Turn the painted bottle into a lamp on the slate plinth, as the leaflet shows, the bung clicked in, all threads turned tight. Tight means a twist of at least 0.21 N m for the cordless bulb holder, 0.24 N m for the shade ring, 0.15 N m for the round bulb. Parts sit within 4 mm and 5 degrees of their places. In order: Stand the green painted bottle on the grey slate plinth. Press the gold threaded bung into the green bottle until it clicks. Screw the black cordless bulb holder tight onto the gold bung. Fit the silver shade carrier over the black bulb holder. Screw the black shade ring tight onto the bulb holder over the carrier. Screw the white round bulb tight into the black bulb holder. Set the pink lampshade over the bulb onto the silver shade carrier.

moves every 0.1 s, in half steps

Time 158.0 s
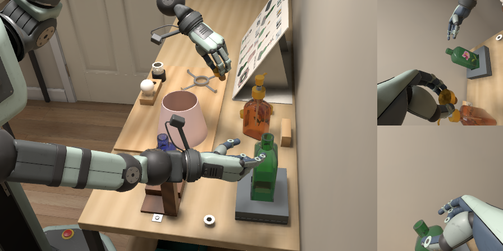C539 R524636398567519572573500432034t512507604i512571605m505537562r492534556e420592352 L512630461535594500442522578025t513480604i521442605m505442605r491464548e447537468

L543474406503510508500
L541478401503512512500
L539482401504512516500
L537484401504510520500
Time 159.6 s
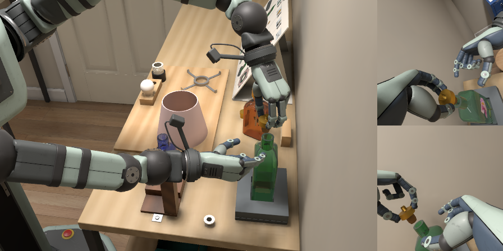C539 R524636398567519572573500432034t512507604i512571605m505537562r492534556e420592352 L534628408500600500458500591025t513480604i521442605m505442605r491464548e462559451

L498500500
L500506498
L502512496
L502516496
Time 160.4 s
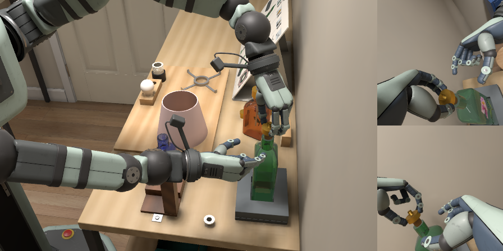C539 R524636398567519572573500432034t512507604i512571605m505537562r492534556e420592352 L535633407500600500458500591025t513480604i521442605m505442605r491464548e464563450

hold
hold
hold
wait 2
L494498499t502487497i498506499r500499499
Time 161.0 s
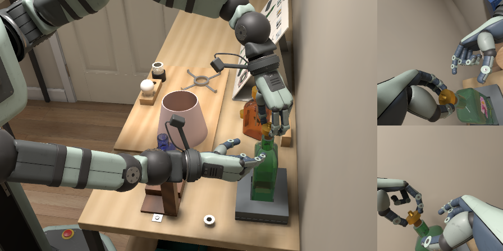C539 R524636398567519572573500432034t512507604i512571605m505537562r492534556e420592352 L535633407500600500458500591025t513480604i521442605m505442605r491464548e464563450

hold
hold
hold
L496506500t502477492i499512497m500511496r500501501
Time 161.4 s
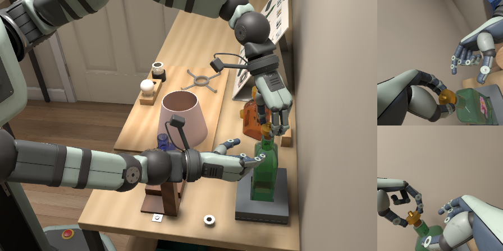C539 R524636398567519572573500432034t512507604i512571605m505537562r492534556e420592352 L535633407501600500458501591025t513480604i520442605m505442605r491463547e464563450

L494512499t504466485i498518495m499517493
L494516499t504464483i498518494m499518492
L496520500t504464483i497520493m499519492
L498526500r500499499
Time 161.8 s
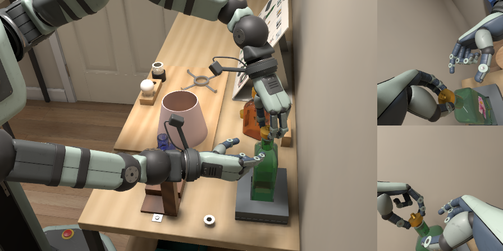C539 R523636398567519572573500432034t512507604i512571605m505537562r492534556e420592352 L535636407501600499458501591023t514478604i519442605m504443605r491464548e464564450

L500524500
L498524500
L496530500
L498536500
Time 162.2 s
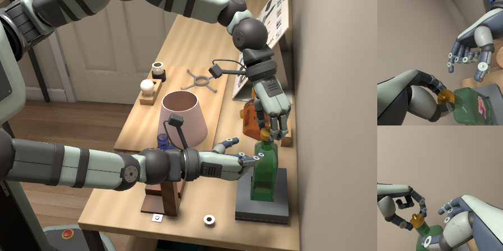C539 R523636398567519572573499432034t512507604i512571605m505537562r492534556e420592352 L535637407502600499458502591023t514479604i518442605m504443605r491463547e465565450

L498540502
hold
hold
hold
hold
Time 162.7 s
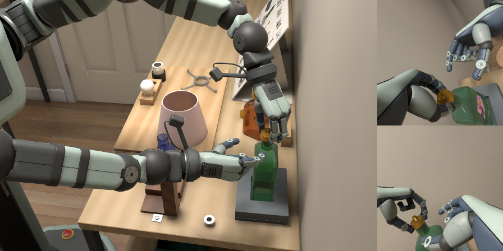C539 R523636398567519572573500432034t512507604i512571605m505537562r492534556e420593353 L535638407502600499458502591023t514479604i518443605m504444604r491463547e465566450

L498520502
L498516502
L496508502
L496502502
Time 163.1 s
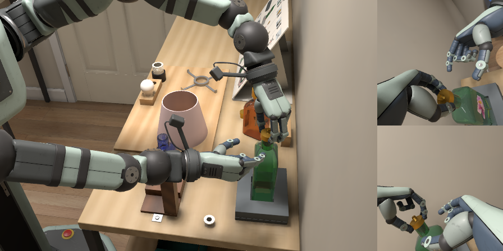C539 R523636398567519572573500432034t512507604i512571605m505537562r492534556e420593352 L535638407501600499458501591023t515480604i518443605m504444604r491463547e465566450

L496498502
L496496502
L494494501
hold
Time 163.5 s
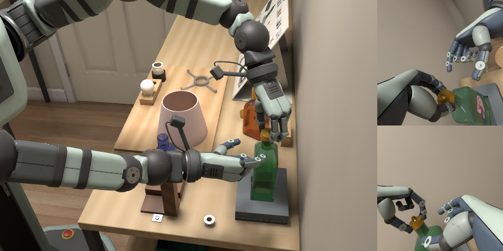C539 R524636397567519572573500432034t512507604i512571605m505537562r492534556e420592352 L535638407500600500458501591023t515479604i518443605m504444604r491463547e465565450

L496496500
L496498500
L496500500
hold
hold
L496502500
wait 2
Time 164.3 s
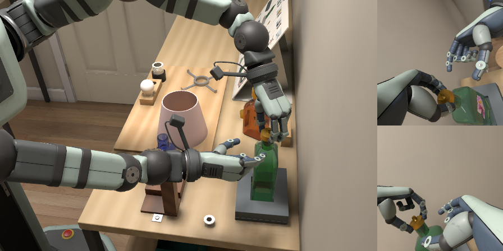C539 R524636398567519572573500432034t512507604i512571605m505537562r492534556e420592352 L535638407501600499458501591023t515480604i518443605m504444604r491463547e465565450

Rt500504500i500496500 Lt501480494i500510498m500509497
Rt501515499i501486499m500500498r500500498 L496500500502498502500t500501500i500501500m500501500
Rt500505500i500496500m501500500r500500499 L496502502502496502500i500499500m500499500
Rt500498500i500503500m500500501r500500501 L496502500500496500500
Rm500500501r500500501 Lt500499500i499499500m500499500
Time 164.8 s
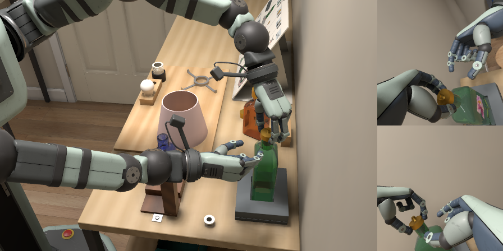C539 R524636398567519572573500432025t513514604i513565605m505537562r492534555e420592352 L535638407500600500456500590028t515482604i519441605m504442605r491463547e465565449

L494494499500498500500t500500499i499499500m500499500
L496478500t500504500i499495500m500495500
L496458502500498498500t499509500i501490500m501490500r500501504
L491442505500496498500t499510500i501488500m501488500
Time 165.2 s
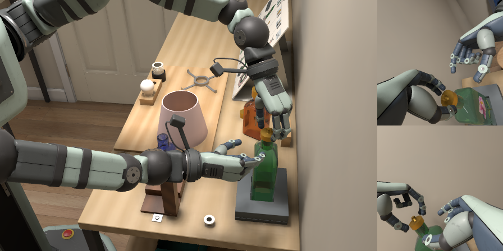C539 R524636398567519572573500432030t512510604i512569605m505537562r492534556e420592352 L535636407500600500455500589033t515484604i518438605m504439605r491463547e463562450

L485440515500494496500t499510500i501488500m501488500r500501504
L470450539501490488500t499506500i501494500m501494500r500501504
L457464570500486482500t499503500i501498500r500501504
L447472589500484478500r500501503e433428488
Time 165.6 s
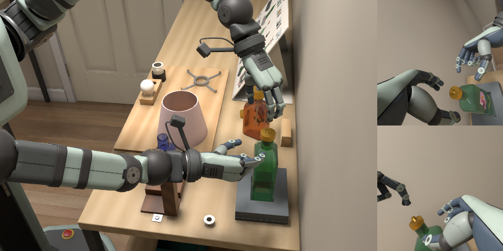C539 R524636398567519572573500432030t512510604i512569605m505537562r492534556e420592352 L530624416508600500448504586056t513495604i520426605m505427605r492465553e454548449

L445478595500484476500r500501502
L445482595498484474500
L447486595498484474500
L445488597498484476500
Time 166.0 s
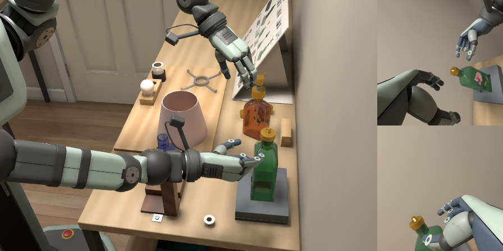C539 R524636398567519572573500432030t512510604i512569605m505537562r492534556e420592352 L521620434525597501441514580056t513495604i520426605m505427605r492466555e441536450

L445488597496484478500
L445492597496484482500
L445498597496484484500
L445504597495484487500e498492560
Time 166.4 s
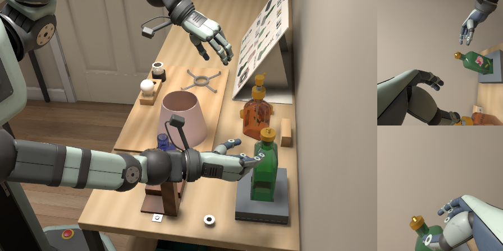C539 R524636398567519572573500432030t512510604i512569605m505537562r492534556e420592352 L509618457541591502435528571056t513495604i520426605m505427605r492466555e434530461

L447510597493486491500e516506546
L449514596492486495500e523514550
L451520596494484499500e515510574
L451524594494484501500e503510591
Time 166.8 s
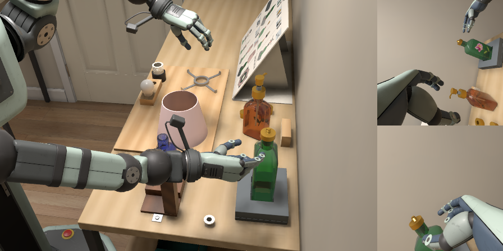C539 R524636398567519572573500432030t512510604i512569605m505537562r492534556e420592352 L499621478545589503428534561056t513495604i520426605m505427605r492466555e437531474

L449530594491486505500e499516590
L451534594491486509500e500522580
L453538590493484513500
L456544586495484516500e519532552
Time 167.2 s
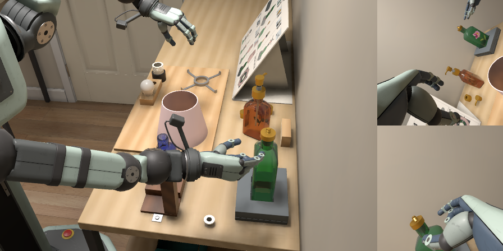C539 R524636398567519572573500432030t512510604i512569605m505537562r492534556e420592352 L490627496540591502422534552056t513495604i520426605m505427605r492466555e436535492

L456548586494486518500e532540543
R502498502 L458550586494486522500
R507498509 L458552586494484524500
R515498515 L458552584496484522500
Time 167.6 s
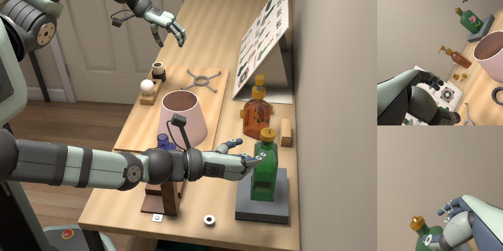C539 R525636398567519572573500432030t512510604i512569605m505537562r492534556e420593353 L479639517525597501411522540056t513495604i520426605m505427605r492466555e441543503

R520498520 L458552582496484522500
R524496524 L460552581496484522500
R528496525 L463554577498484520500
R526498523 L465556569498484518500
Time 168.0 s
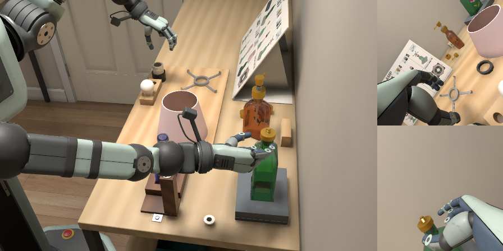C539 R530636404567519572574500432030t512510604i512569605m505537562r492534556e422597360 L470651534509600500405509529056t513495604i520426605m505427605r492466555e442552513

R520498520 L468556559498486516500e519556532
R513498513 L476554540499488512500e520552524
R507498507 L486548521501490506500e510540519
L495528506
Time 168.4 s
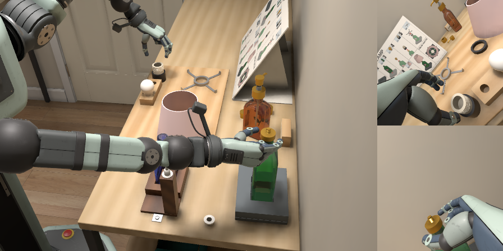C539 R534636407567519572574500432030t512510604i512569605m505537562r492534556e423601366 L466662543500600499402500520056t513495604i520426605m505427605r492466555e444562519

hold
hold
hold
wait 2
L498498500
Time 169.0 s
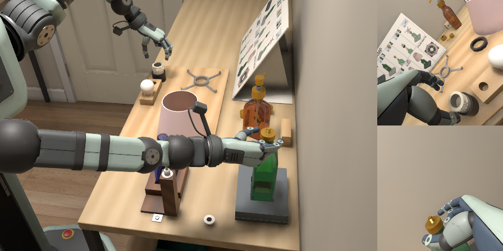C539 R535636407567519572573500432030t512510604i512569605m505537562r492534556e423601367 L465664544500600500402500519056t513495604i520426605m505427605r492466555e444563519

hold
L498498500
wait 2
R494498499t500503500i500498500 L496512498
R492496501t500506500i500494500 L492528495
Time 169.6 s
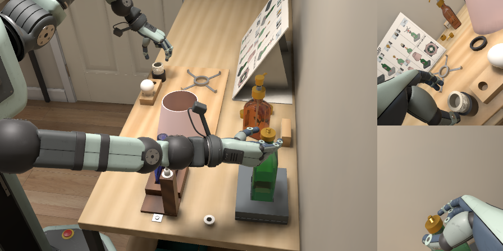C539 R534636407567519572573500432028t512511604i513568605m505537562r492534556e423601366 L465666544500600500402500519056t513495604i520426605m505427605r492466555e444564519

R494496501t500509500i500491500 L492538495e505532515
Rt500511500i500490500 L496538498e511536511
Rt500510500i500489500 L496530500e507530509
Rt501502500i501497500 L498520500
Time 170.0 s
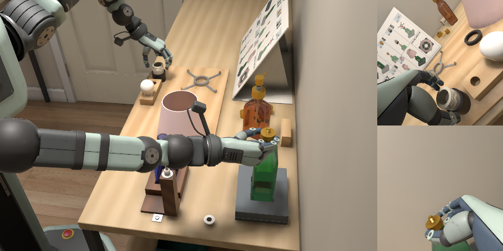C539 R534636407567519572573500432016t512519605i512560606m505537562r492534556e423601366 L465673543500600500402500519056t513495604i520426605m505427605r492466555e445570522

Rt502517495i503482494m500500498r500500498 L498510498
Rt504533486i506468485m500500497 L496502498500500500500
R496500500t504538481i506463480r500500497 L496498500
Rm500500497
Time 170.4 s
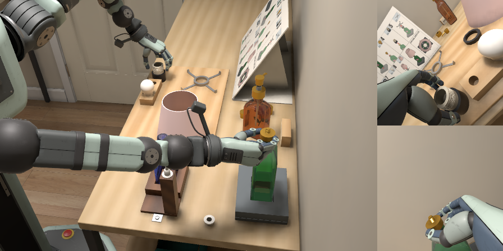C539 R534636407567519572574500432014t513521604i513558605m505537559r492534553e423601366 L465674543500600500402500519056t513495604i520426605m505427605r492466555e445571522

R496502500t505540479i508461478r500500498 L498498500
Rm500500497r500500498
R496502498r500500498
hold
Rm500500498r500500498
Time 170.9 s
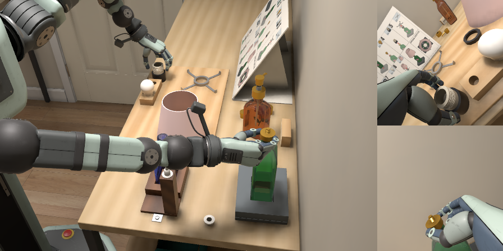C539 R534636407567519572574499432013t513522604i513559605m505537555r492534549e423601366 L465674543500600500402500519056t513495604i520426605m505427605r492466555e445571522

hold
Lt500497500i500501500m500502500
Rm500501498r500501498 Lt500494500i500505500m500505500
Lt500491500i500508500m500508500
Lt500489500i500510500m500510500
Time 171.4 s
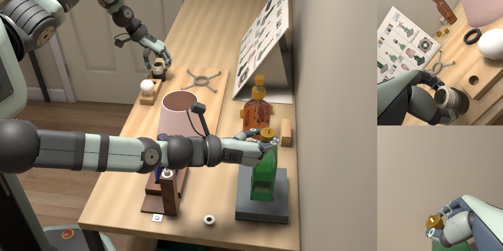C539 R534636407567519572574499432014t513522604i513559605m505538553r492535548e423601366 L465674543500600500402500519047t513490604i520430605m505431605r492466555e445571522

Lt500489500i500511500m500511500
Rr500501499 Lt500490500i500511500m500511500
Lt500501500i500503500m499500500
Lt500494499m500501499r500500499
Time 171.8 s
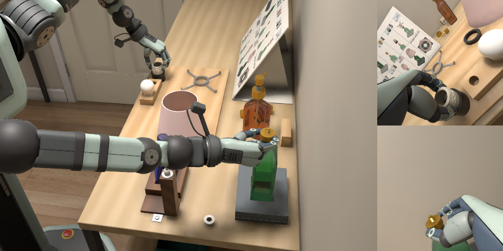C539 R534636407567519572574500432014t513522604i513559605m505538553r492536547e423601366 L465674543500600500402500519034t513485605i520439606m505439606r492466555e445571522

Lt501486497i499503499m500504498r500500498
Lt501488498i499503499r500500497
Lt501487497i499507498m500507498
Lm500508498r500500498
L498494500r500500498
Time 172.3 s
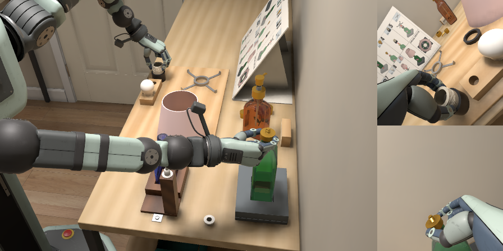C539 R534636407567519572574499432014t513522604i513559605m505538553r492536546e423601366 L465674543500600500402500519031t513483604i520439605m505439605r492466552e445571522

L498472498500498500500r500500498
L503448494500494498500
L522434476500492496500r500500498
L542430458499488492500t501486497r500499498
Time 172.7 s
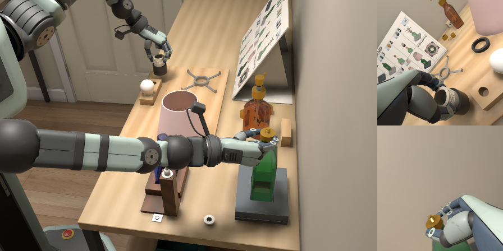C539 R534636407567519572574499432014t513522604i513559605m505538553r492536546e423601366 L467666542501600500401501516031t513483604i520440605m505439605r492466550e447564517

L555430447499486488500t501484497i499507499
L562434442499486488500t501482496i499508499m500509498r500499499
L566436438499486488500r500499499
L568438436499486486500m499510497
